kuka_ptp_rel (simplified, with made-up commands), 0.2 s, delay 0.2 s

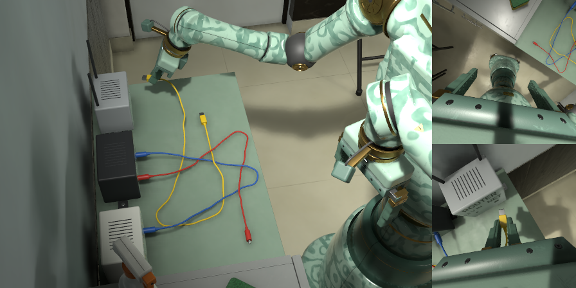R joints 15 30 28 91 50 -100 40, 454 -594 881, 40 -27 -87, -57 -82 0, 14. L joints 121 27 -91 120 148 -107 125, 341 70 1151, 0 0 -100, 0 -100 0, 110. Torso joints 357. Base. Camera 774 387 1893, -28 -55 -79, -89 46 0

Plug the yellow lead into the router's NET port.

R: PTP_REL {A1 0.60, A2 2.44, A3 0.22, A4 -2.93, A5 4.61, A6 0.76, A7 -7.23}
R: GRIP(0.2)
L: PTP_REL {A1 0.00, A2 0.07, A3 0.01, A4 0.06, A5 0.00, A6 0.00, A7 0.00}
